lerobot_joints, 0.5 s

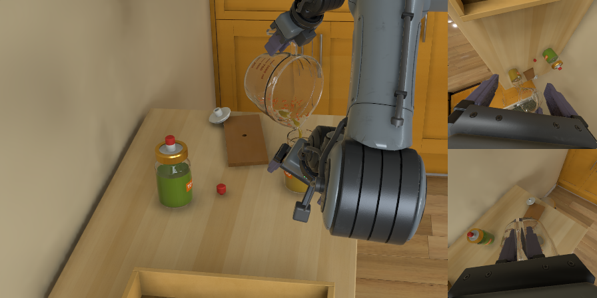R joints -13 61 -31 139 -78 -94 -6, 266 -355 331, 52 -42 -74, -63 -78 0, 19. L joints 1 62 -83 131 11 -27 -29, 169 75 267, 31 -64 -71, 85 -14 50, 94. Torso joints 760. Base. Camera 57 1165 1003, 19 -83 -52, -98 -19 -5
{"right_j1.pos": -12.8, "right_j2.pos": 61.4, "right_j3.pos": -31.2, "right_j4.pos": 139.4, "right_j5.pos": -78.0, "right_j6.pos": -93.8, "right_j7.pos": -5.8, "right_grip.pos": 20, "left_j1.pos": 1.5, "left_j2.pos": 61.9, "left_j3.pos": -82.8, "left_j4.pos": 131.1, "left_j5.pos": 11.3, "left_j6.pos": -27.4, "left_j7.pos": -28.6, "left_grip.pos": 100, "t1.pos": 760.5, "forward.pos": 0.0, "left.pos": 0.0, "turn_left.pos": 0.0}

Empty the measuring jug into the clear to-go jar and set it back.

{"right_j1.pos": -12.5, "right_j2.pos": 62.2, "right_j3.pos": -34.3, "right_j4.pos": 140.5, "right_j5.pos": -73.8, "right_j6.pos": -98.1, "right_j7.pos": -7.9, "right_grip.pos": 0, "left_j1.pos": 1.5, "left_j2.pos": 62.2, "left_j3.pos": -82.7, "left_j4.pos": 131.8, "left_j5.pos": 11.3, "left_j6.pos": -27.8, "left_j7.pos": -28.5, "left_grip.pos": 100, "t1.pos": 756.8, "forward.pos": -0.1, "left.pos": -0.2, "turn_left.pos": 0.0}
